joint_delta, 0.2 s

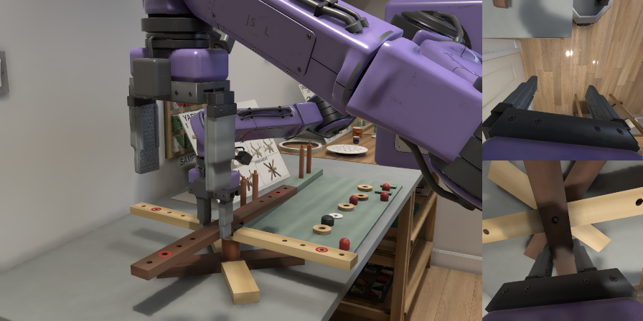R joints 58 0 104 76 -86 -116 26, 452 87 107, 0 -1 -100, -99 12 0, 40. L joints 116 120 92 127 25 159 -164, 261 501 353, 0 0 -100, -98 21 0, 94. Torso joints 825. Base. Camera -23 935 490, 43 -87 -24, -90 -44 0

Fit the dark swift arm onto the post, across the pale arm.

R494496498491489507493461 L499499501499500501499500 B500500500
